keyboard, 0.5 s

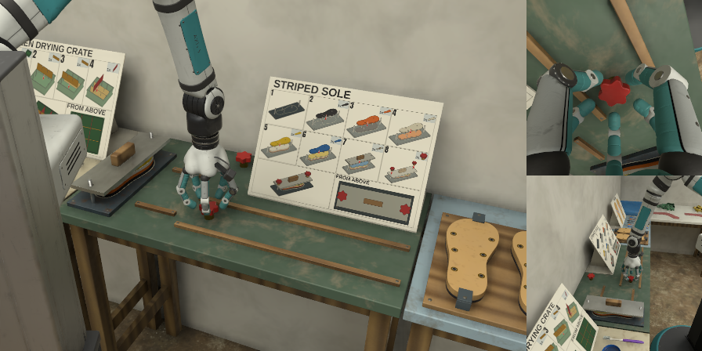R -119 718 1066, 0 100 0, -95 0 31, 55, tips 0 -36 147, 34 -11 147, 21 29 147, -21 29 147, -34 -11 147. Base. Camera 767, 1 52 85, 100 -1 0

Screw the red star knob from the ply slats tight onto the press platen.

> f12 x1 thumb 0 1 0 ring 0 -1 0 little 1 0 0
